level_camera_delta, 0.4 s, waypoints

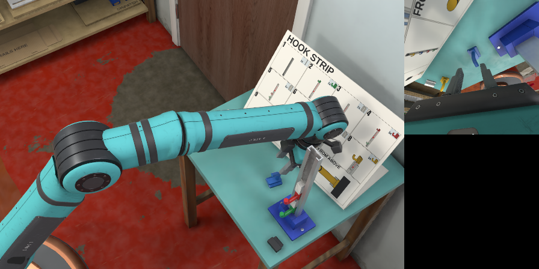R 211 1151 654, -32 95 0, 9 3 -100, 40. Camera 1243, 0 84 54, 100 0 0

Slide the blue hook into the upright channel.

R489560491496496502500
